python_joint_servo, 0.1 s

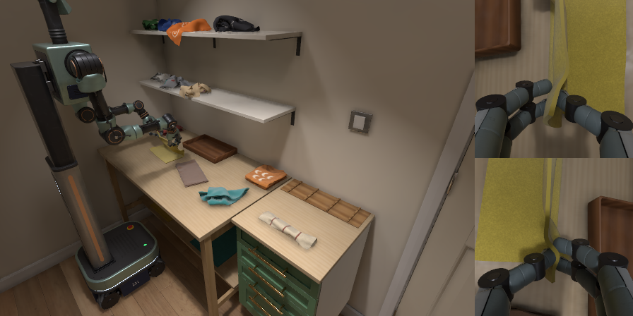R joints 1 -6 90 21 -73 -13, 492 -103 103, 30 43 -85, 93 8 37, 0, tips 0 -5 142, 12 7 145, -12 7 145. L joints 1 -5 90 21 -73 -13, 495 109 103, 30 -42 -85, -93 7 -37, 0, tips 0 8 143, 12 -10 145, -12 -7 144. Torso joints 878. Base. Camera -255 -1495 816, 60 65 -48, 72 -69 -3
right.servo_j([0.010, -0.097, 1.574, 0.370, -1.274, -0.230])
right.gripper.move(0.000)
right.move_thumb(0.000, -0.005, 0.142)
right.move_index(0.012, 0.007, 0.145)
right.move_middle(-0.012, 0.007, 0.145)
left.servo_j([0.017, -0.085, 1.568, 0.374, -1.273, -0.224])
left.gripper.move(0.000)
left.move_thumb(0.000, 0.008, 0.143)
left.move_index(0.012, -0.010, 0.145)
left.move_middle(-0.012, -0.007, 0.144)
torso.move(0.878)
base.move(0.000, 0.000, 0.000)

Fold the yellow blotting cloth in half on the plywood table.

right.servo_j([-0.024, -0.119, 1.595, 0.324, -1.268, -0.226])
right.move_thumb(0.000, 0.013, 0.131)
right.move_index(0.012, -0.010, 0.137)
right.move_middle(-0.012, -0.007, 0.137)
left.servo_j([0.008, -0.093, 1.566, 0.339, -1.278, -0.235])
left.move_thumb(0.000, -0.011, 0.132)
left.move_index(0.012, 0.007, 0.138)
left.move_middle(-0.012, 0.007, 0.137)
